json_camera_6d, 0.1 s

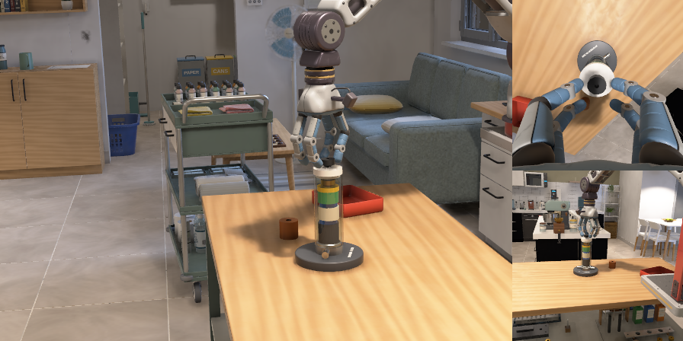R 130 -26 1653, 3 97 23, -72 18 -67, 39, tips 19 -28 146, 18 27 146, -18 27 146, -18 -27 146. Camera 572, -3 -97 -23
{"arm": {"position": [0.130, -0.026, 1.653], "rotation": [0.691, 0.142, -0.709, -0.722, 0.180, -0.668], "gripper": 0.039, "thumb": [0.019, -0.028, 0.146], "index": [0.018, 0.027, 0.146], "middle": [-0.018, 0.027, 0.146], "ring": [-0.018, -0.027, 0.146]}}

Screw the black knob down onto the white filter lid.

{"arm": {"position": [0.125, -0.023, 1.645], "rotation": [0.964, 0.027, -0.264, -0.263, 0.227, -0.938], "gripper": 0.039, "thumb": [0.019, -0.028, 0.146], "index": [0.018, 0.027, 0.146], "middle": [-0.018, 0.027, 0.146], "ring": [-0.018, -0.027, 0.146]}}
